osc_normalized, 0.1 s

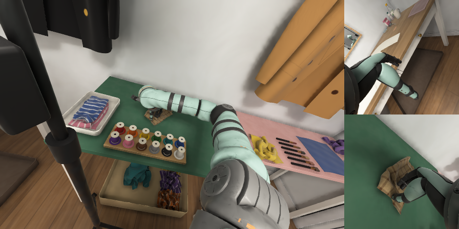R 500 -521 14, 0 1 -100, 3 -100 -1, 23, tips 12 19 105, 18 55 106, 4 54 105. L 666 221 168, 0 0 -100, -99 -16 0, 81, tips 13 10 103, 18 -89 104, 3 -89 105. Base. Head -55 30. Camera 212 -74 497, 31 -71 -63, -78 -57 26

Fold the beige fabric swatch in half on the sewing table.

[-0.002, 0.007, -0.002, 0.000, 0.000, 0.000, 0.70, 0.000, 0.008, -0.002, 0.000, -0.008, -0.003, 0.000, -0.009, 0.000, 0.000, 0.000, 0.000, 0.000, 0.000, 0.000, -1.00, 0.000, 0.000, 0.000, 0.000, 0.000, 0.000, 0.000, 0.000, 0.000, 0.000, 0.000, 0.000, 0.000, 0.000]
